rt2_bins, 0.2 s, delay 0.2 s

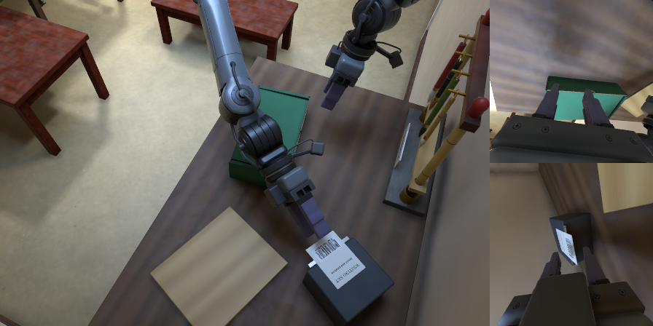R 680 -212 92, 86 22 -46, -45 -11 -89, 44. L 411 -46 129, 1 -27 -96, 80 -58 17, 44. Base. Camera 895 -438 760, -51 19 -84, 35 94 0

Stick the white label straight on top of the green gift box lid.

0 133 129 127 127 128 128 244 128 128 128 128 128 128 134 128 128 128
